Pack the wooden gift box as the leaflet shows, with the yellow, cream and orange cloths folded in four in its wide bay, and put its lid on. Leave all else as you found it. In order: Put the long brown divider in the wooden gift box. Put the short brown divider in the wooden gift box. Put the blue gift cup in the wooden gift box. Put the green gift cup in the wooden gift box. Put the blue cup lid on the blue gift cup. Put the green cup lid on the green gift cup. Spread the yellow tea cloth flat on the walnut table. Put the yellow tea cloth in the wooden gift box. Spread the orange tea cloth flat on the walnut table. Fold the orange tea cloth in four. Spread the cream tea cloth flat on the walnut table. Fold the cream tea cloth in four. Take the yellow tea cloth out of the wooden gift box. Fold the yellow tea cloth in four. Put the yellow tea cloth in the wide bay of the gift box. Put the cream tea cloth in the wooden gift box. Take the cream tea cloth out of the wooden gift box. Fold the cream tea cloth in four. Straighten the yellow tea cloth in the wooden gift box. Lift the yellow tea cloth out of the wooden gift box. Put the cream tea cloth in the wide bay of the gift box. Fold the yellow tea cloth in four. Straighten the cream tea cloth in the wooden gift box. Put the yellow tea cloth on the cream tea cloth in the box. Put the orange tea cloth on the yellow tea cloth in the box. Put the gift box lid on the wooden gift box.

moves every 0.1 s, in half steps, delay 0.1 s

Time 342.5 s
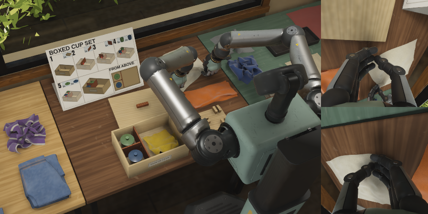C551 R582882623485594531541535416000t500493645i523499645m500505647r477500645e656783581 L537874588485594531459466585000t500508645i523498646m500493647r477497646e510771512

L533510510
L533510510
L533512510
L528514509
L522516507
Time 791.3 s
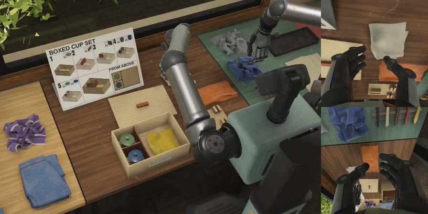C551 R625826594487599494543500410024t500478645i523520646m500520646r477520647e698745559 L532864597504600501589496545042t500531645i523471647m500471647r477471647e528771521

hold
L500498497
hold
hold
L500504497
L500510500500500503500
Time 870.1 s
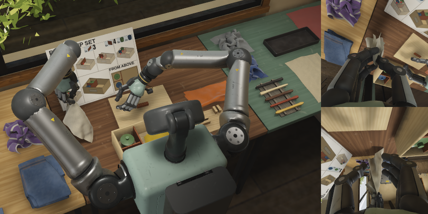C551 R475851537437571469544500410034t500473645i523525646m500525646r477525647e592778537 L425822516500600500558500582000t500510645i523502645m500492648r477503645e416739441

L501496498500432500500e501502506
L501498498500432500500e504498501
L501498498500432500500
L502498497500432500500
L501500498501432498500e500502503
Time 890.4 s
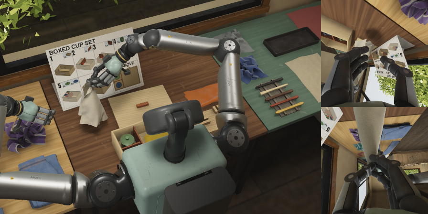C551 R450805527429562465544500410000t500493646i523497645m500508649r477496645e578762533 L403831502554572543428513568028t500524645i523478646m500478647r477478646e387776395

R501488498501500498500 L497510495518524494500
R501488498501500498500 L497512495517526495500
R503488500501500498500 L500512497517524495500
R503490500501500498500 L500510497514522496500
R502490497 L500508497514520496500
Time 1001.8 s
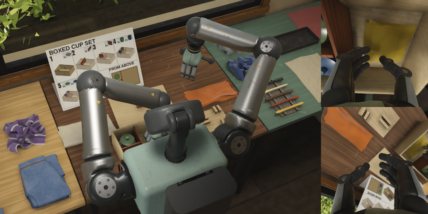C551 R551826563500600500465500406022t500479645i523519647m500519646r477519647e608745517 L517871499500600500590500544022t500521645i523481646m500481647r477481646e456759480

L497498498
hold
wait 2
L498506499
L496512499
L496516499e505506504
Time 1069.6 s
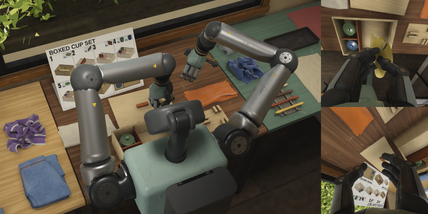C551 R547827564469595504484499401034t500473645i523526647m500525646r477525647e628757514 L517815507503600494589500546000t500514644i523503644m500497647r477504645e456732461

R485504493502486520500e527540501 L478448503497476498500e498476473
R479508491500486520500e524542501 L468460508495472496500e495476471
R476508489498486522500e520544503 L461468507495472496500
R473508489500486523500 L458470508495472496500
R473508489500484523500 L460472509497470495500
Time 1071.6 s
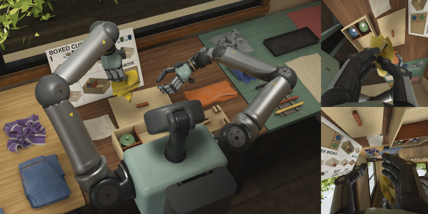C551 R518836553418549470534497406034t500473645i523526647m500525646r477525647e634783519 L474791520527596501498500600000t500514644i523503644m500497647r477504645e432728443

R470506484496490515500 L453498511501470496500
R471506482496492515500 L456498511499470494500
R472506483496492512500 L459496511499470494500
R476504486496492512500 L463496509501474496500
R479504488496494512500 L465498506500478497500
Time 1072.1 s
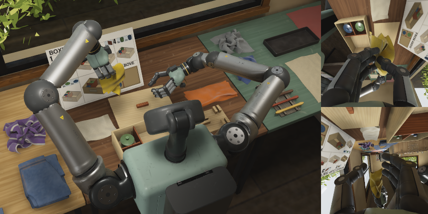C551 R511838549416537460542498409034t500473645i523526647m500525646r477525647e629787523 L463791524531595509470501595000t500514644i523503644m500497647r477504645e425732441

R481504488498496509500 L472498503500480497500
R485502490499496507500 L476498504500484497500
R488500493498496506500 L483498502501488498500
R491500495 L489498501501492498500
R495500496499498502500
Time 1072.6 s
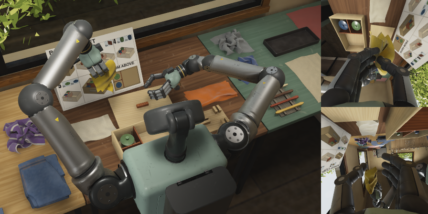C551 R507839548415531457545499411034t500473645i523526647m500525646r477525647e626790525 L457790526531594513457502590000t500514644i523503644m500497647r477504645e422734440

R498498496
hold
hold
hold
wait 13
L498500496501498498500
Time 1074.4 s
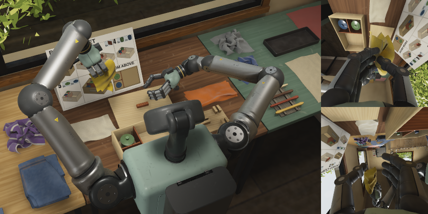C551 R507839547416531456546499411034t500473645i523526647m500525646r477525647e626790525 L457790526531594513457502590000t500514644i523503644m500497647r477504645e422734440

L495502496502498494500
L494506495505500491500
L492510494507500488500
L491512493508500483500
L491512493509500482500
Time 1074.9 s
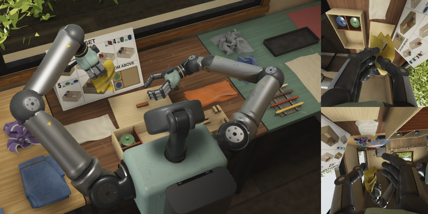C551 R506839547416531456546499411034t500473645i523526647m500525646r477525647e626790525 L456793525540590517457502590000t500514644i523503644m500497647r477504645e413740436

L491514493510500480500
L491514493510500480500
L491514493510500480500
L491514493508500481500
L491514493508500481500
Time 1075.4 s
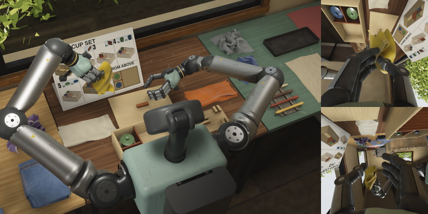C551 R506839547416531456546499411034t500473645i523526647m500525646r477525647e626790525 L454796524554580525457501590000t500514644i523503644m500497647r477504645e402750431

L492514494510500480500
L492516494510500480500
L491514493509500482500
L491516493509500482500
L492516494510500480500
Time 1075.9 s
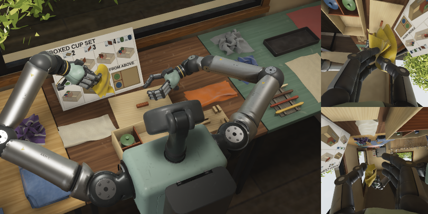C551 R506839547416531456546499411034t500473645i523526647m500525646r477525647e626790525 L452801523568566531457501590000t500514644i523503644m500497647r477504645e392766422

L492516494510500480500
L492514494510500480500
L492514494509500482500
L493514492509500482500
L492514494510500480500
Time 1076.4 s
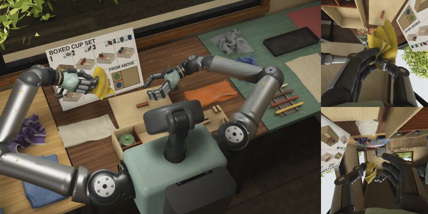C551 R506839547416531456546499411034t500473645i523526647m500525646r477525647e626790525 L450805522579549537457501590000t500514644i523503644m500497647r477504645e387778415

L492516494510502480500
L492516494509502482500
L494516495509500482500e494526482
L497514495509500482500e496528486
L497512495508500483500e496526489
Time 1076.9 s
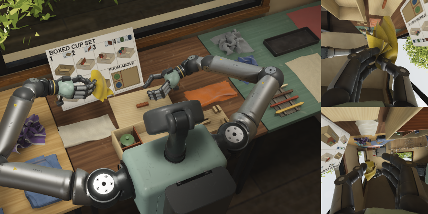C551 R506839547416531456546499411034t500473645i523526647m500525646r477525647e626790525 L448809522586531540458500591000t500514643i523503644m500497647r477504645e385787410

Re496496502 L494510495506500487500e497524495
L495506496505500491500
L498504496503500492500
L500504497502500494500
hold
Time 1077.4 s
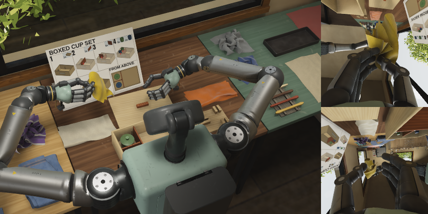C551 R506839547416531456546499411034t500473645i523526647m500525646r477525647e626789526 L447811521589521541458501591000t500514643i523503644m500497647r477504645e385791408

hold
L502498497
hold
hold
hold
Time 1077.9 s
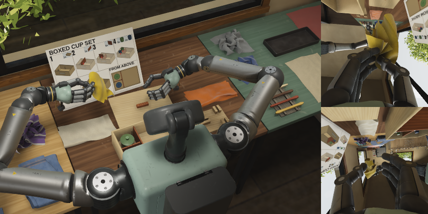C551 R506839547416531456546499411034t500473645i523526647m500525646r477525647e626789526 L447811521589521541458501591000t500514643i523503644m500497647r477504645e385791408

hold
hold
hold
hold
hold
hold
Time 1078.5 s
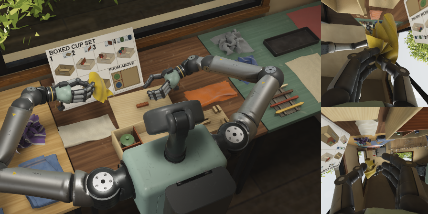C551 R506839547416531456546499411034t500473645i523526647m500525646r477525647e626790526 L447811521589521541458501591000t500514643i523503644m500497647r477504645e385791408

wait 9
R497496498500504500500 L503498500500496500500
R491494498500506500500 L503498500500490500500
R488492499500506500500 L501498498503486500500
R484490498500508500500 L500498500503482500500
R478490498502512501500 L500498503500476500500
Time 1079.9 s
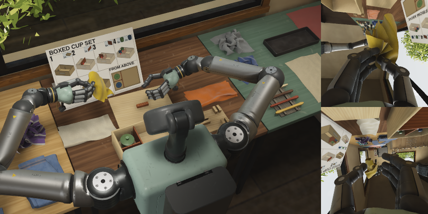C551 R504838547414531459542499409034t500473645i523526647m500525646r477525647e626790525 L447811522585521548451500587000t500514643i523503644m500497647r477504645e385792404

R474488497502516501500 L502498501500474500500
R473486499500516500500 L502498501500472500500
R473486499500514500500 L503498502500472500500
R473486499500516500500 L503498502500472500500
R473486499500516500500 L502498504500470500500
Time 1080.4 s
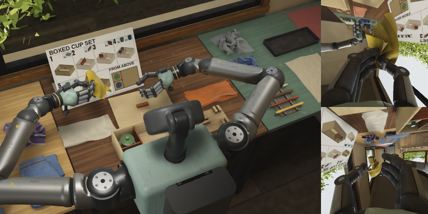C551 R497835548410531470531499405035t500473645i523526647m500525646r477525647e626790525 L447811523572521566433500574000t500514643i523503644m500497647r477504645e385793397

R473486499500516500500 L503498502501470498500
R473486499500514500500 L503500502501472498500
R471486498500514500500 L505500504500472500500
R473486499500516500500 L502498504500472500500
R474486497500516500500 L502498504500472500500
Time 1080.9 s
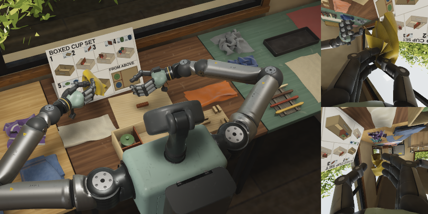C551 R488832548406531485516499401035t500473645i523526647m500525646r477525647e624790526 L447811525550521584414500551000t500514643i523503644m500497647r477504645e385794392

R474486497502516501500 L503498502500472500500
R476488499502514501500e483492509 L503498502500474500500
R480490500500512500500 L503498502500478500500
R483490499500510500500 L505500504500482500500
R487492497500508500500 L504500501500484500500
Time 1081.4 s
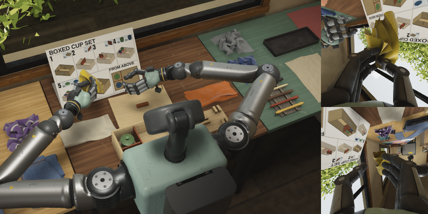C551 R481829549405531497502499400035t500473645i523526647m500525646r477525647e621788528 L447811527528521594404500529000t500514643i523503644m500497647r477504645e385794395

R490494497500506500500 L503498500500488500500
R494496498500504500500 L503496500500492500500
R497498498
hold
R501498498
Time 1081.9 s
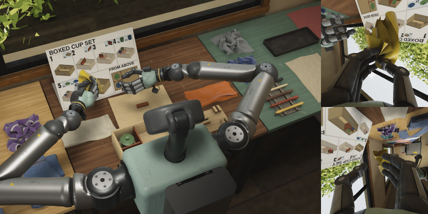C551 R479828549405531501499499400035t500473645i523526647m500525646r477525647e620788529 L447811527521521596402500521000t500514643i523503644m500497647r477504645e385794397

hold
hold
hold
hold
R503498500
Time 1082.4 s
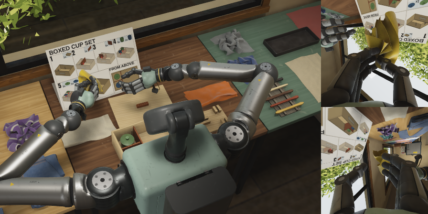C551 R479828549405531501499499400035t500473645i523526647m500525646r477525647e620788529 L447811527521521596402500521000t500514643i523503644m500497647r477504645e385794397

hold
hold
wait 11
R498500499t500504500i500496500m500497500r500496500
R497500500500498503500t500505500i500495500m500495500r500494500
R494500501500494503500t500505500i500495500
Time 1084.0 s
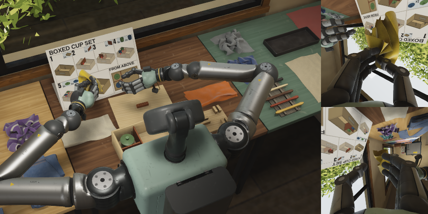C551 R479828549405531501499499400032t500474645i523524647m500524646r477524647e620789529 L447811527521521596402500521000t500514643i523503644m500497647r477504645e385794397

R494502501500492503500t500501500i500499500m500500501r500499500
R490502503499492504500t500504499i500497499m500498500r500498499
R489502501499490504500t500501500i500498500r500499500
R488504503499490504500t500502500i500499500
R489504504498490506500t500504499i500498499m500497499r500497499
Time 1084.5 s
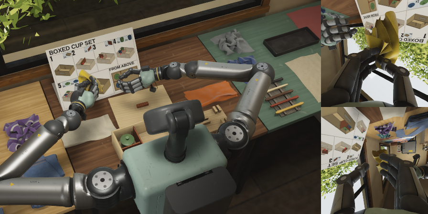C551 R476829550404528493507499400024t500479645i523520646m500521647r477520647e616790531 L447811527521521596402500521000t500514643i523503644m500497647r477504645e385794397

R488502503498490506500t500501500i500499500m500499500r500499500
R488502503501490506500
R489504501501490506500
R488504503499490504500
R488504503499490504500
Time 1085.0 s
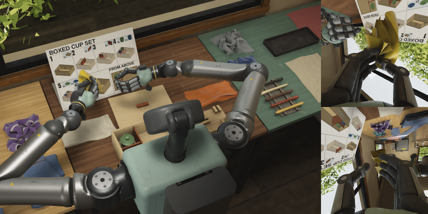C551 R473830551404523484516498401022t500480644i523519646m500519647r477519647e612792533 L447811527521521596402500521000t500514643i523503644m500497647r477504645e385794397

R488502503499488504500
R489502504498488506500
R488504503499490507500
R488504503501490506500
R488502503499490504500
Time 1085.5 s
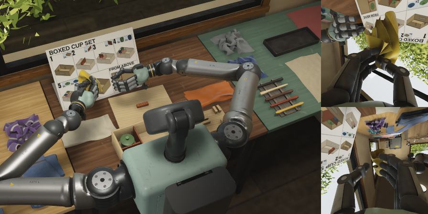C551 R469832552405518473527499404022t500480645i523519647m500519647r477519647e604796536 L447811527521521596402500521000t500514643i523503644m500497647r477504645e385794397

R489504504499490504500
R489504501499490504500
R488502503499490504500
R488504503498490506500
R486504502498490506500
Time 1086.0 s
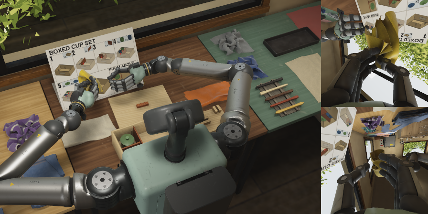C551 R465833553408514464537499407022t500480645i523519647m500519647r477519647e596800538 L447811527521521596402500521000t500514643i523503644m500497647r477504645e385794397

R486504499499492504500
R482502496500494503500
R479500494500496503500
R474502487
R473502486
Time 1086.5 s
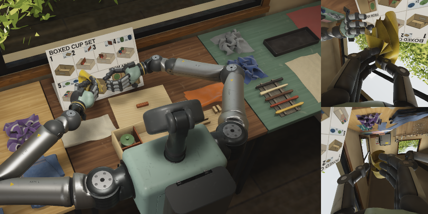C551 R460834553410510458543500410022t500480645i523519647m500519647r477519647e589803538 L447811527521521596402500521000t500514643i523503644m500497647r477504645e385794397

R474502485
R478500485
R483500489
R486500492
R491500493
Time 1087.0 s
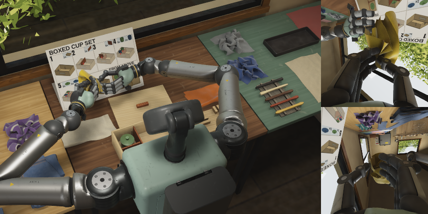C551 R453835549410510458542500409022t500480645i523519647m500519647r477519647e585804539 L447811527521521596402500521000t500514643i523503644m500497647r477504645e385794397

R494498495
hold
R501498498
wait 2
Rt500503500i500497500m500497500r500497500
Rt500504500i500495500m500495500r500495500
Rm500495500r500495500
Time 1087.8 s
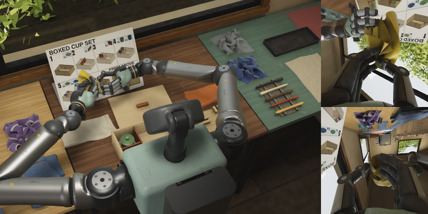C551 R451835549410510458542500409020t500481645i523518647m500518647r477518647e584804539 L447811527521521596402500521000t500514643i523503644m500497647r477504645e385794397

Rt500504500i500495500m500495500r500495500
Rt500504500i500495500m500495500r500495500
Rt500504500i500495500m500495500r500495500
Rt500504500i500495500m500495500r500495500
Rt500504501i500495500m500495500r500495500
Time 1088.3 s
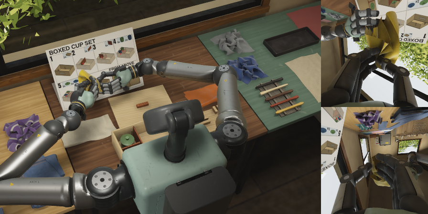C551 R451835549410510458542500409007t500486644i523511647m500511647r477510647e584804539 L447811527521521596402500521000t500514643i523503644m500497647r477504645e385794397

Rt500504501i500495500m500495500r500495500
Rt500504500i500495500m500495500r500495500
Rt500505500i500495500m500495500r500494500
Rt500506500i500495500m500494500r500494500
Rt500507499i500495500m500493499
